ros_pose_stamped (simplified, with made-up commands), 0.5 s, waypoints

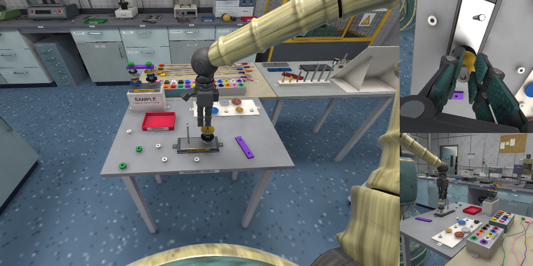R 658 -195 147, 1 0 -100, 97 -23 1, 18. Camera 128 -24 596, 70 -20 -68, -28 -96 0
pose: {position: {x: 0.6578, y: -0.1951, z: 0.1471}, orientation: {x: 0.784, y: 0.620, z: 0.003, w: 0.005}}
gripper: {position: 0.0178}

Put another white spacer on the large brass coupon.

pose: {position: {x: 0.6579, y: -0.1955, z: 0.1271}, orientation: {x: 0.784, y: 0.620, z: 0.004, w: 0.003}}
gripper: {position: 0.0350}
